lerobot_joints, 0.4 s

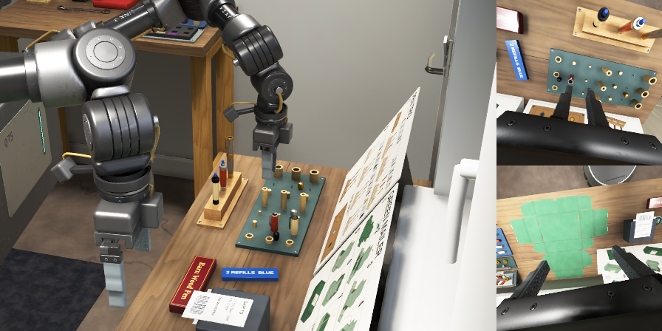R joints -20 146 30 92 -84 51 121, 458 -426 383, 0 0 -100, 0 100 0, 110. L joints 119 26 -123 94 -70 25 146, 563 250 152, -1 0 -100, 14 99 0, 25. Torso joints 672. Base. Camera 726 -1231 1022, -12 86 -50, 99 14 1
{"right_j1.pos": -20.4, "right_j2.pos": 146.5, "right_j3.pos": 30.0, "right_j4.pos": 91.8, "right_j5.pos": -83.8, "right_j6.pos": 51.0, "right_j7.pos": 120.7, "right_grip.pos": 100, "left_j1.pos": 118.9, "left_j2.pos": 26.4, "left_j3.pos": -122.6, "left_j4.pos": 93.8, "left_j5.pos": -69.8, "left_j6.pos": 24.6, "left_j7.pos": 146.4, "left_grip.pos": 23, "t1.pos": 671.6, "forward.pos": 0.0, "left.pos": 0.0, "turn_left.pos": 0.0}

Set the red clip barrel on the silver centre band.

{"right_j1.pos": -20.3, "right_j2.pos": 146.4, "right_j3.pos": 30.0, "right_j4.pos": 91.9, "right_j5.pos": -83.8, "right_j6.pos": 51.0, "right_j7.pos": 120.8, "right_grip.pos": 100, "left_j1.pos": 111.9, "left_j2.pos": 22.9, "left_j3.pos": -124.1, "left_j4.pos": 90.0, "left_j5.pos": -64.5, "left_j6.pos": 20.1, "left_j7.pos": 147.7, "left_grip.pos": 25, "t1.pos": 672.0, "forward.pos": 0.0, "left.pos": 0.0, "turn_left.pos": 0.0}
